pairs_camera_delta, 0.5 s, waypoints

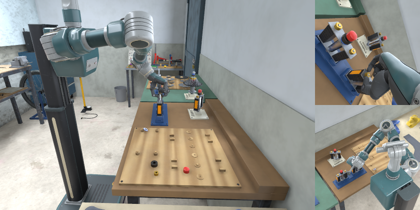R 17 -37 964, 6 100 5, 98 -7 21, 6, tips 18 31 106, 19 62 108, 6 43 64, -10 40 58, -22 40 53. Base. Camera 440, 1 -92 -38

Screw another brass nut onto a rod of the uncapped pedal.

position x=+2 y=-1 z=+0 rotation rx=+0.7 ry=-38.0 rz=-16.2 grip=-1 thumb thumb_x=+0 thumb_y=+1 thumb_z=+1 index index_x=-1 index_y=+1 index_z=+0 middle middle_x=+0 middle_y=+0 middle_z=+9 ring ring_x=+0 ring_y=+0 ring_z=+6 little little_x=+0 little_y=+0 little_z=+5 | base forward=+0 left=+0 turn_left=+0.0
